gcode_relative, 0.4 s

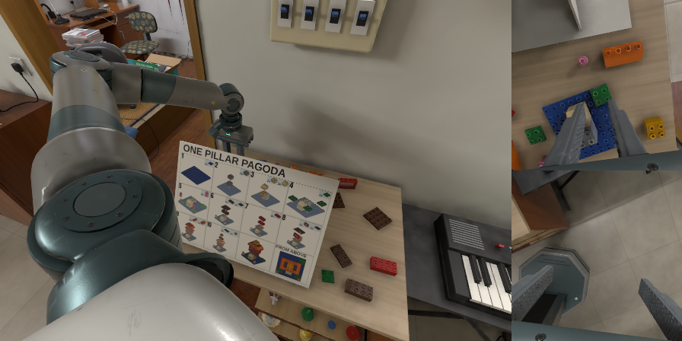R 431 -293 1105, 0 0 -100, 0 -100 0, 128. L 431 617 866, 0 0 -100, -49 87 0, 34. Base. Head 52 45. Camera 103 66 1475, 43 56 -71, 79 -61 0

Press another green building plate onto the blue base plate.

T1 G91 G1 X0.7 Y-0.2 Z-0.3
T2 G91 G1 X61.0 Y-46.6 Z7.9 A-0.1 B-0.1 C-39.5 S43.5
